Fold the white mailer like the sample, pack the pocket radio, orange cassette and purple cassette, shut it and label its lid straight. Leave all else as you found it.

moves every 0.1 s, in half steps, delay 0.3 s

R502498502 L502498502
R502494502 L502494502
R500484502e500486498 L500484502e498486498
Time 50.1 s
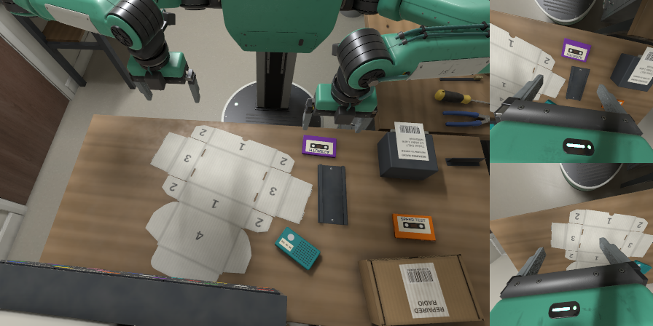C567 R448634353500600501600500490110e370593402 L542640333500600500599500490110e633596351

R500468502e500470498 L500470502e498470498
R502456504e502458498 L500456502e498460498
R502446504e502456496 L502446502e498458500
R502446502e502456496 L502446502e498456500
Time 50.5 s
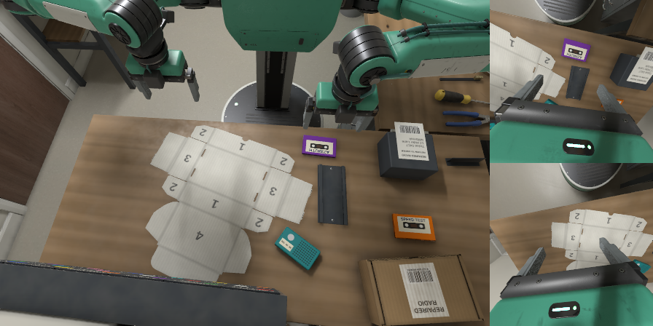C567 R448631353500600501600500490110e370589402 L542637333500600500599500490110e633593351

R500454500e502458496 L500454502e498458498
R500456502e502458498 L500456502e498458498
R500460502e500460498 L500460502e500462498
R502460502e500460498 L502460504e500462498
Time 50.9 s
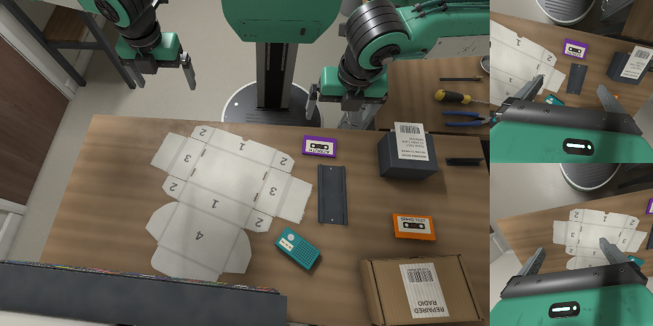C567 R448620353500600501600500490110e371580402 L542626333500600500599500490110e633583351

R502458502e502460498 L502458504e500460498
R502456502e502460498 L502456502e498460500
R500462502e500464498 L500462502e498466498
R500466502e500464496 L500466502e498466498
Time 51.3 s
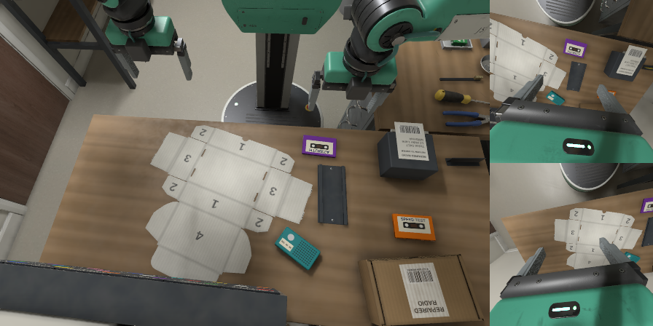C567 R448612353500600501600500490110e371571402 L542617333500600500599500489110e633574351

R500474502e500466496 L500474502e500468498
R502486504 L502486502
hold
R502498502
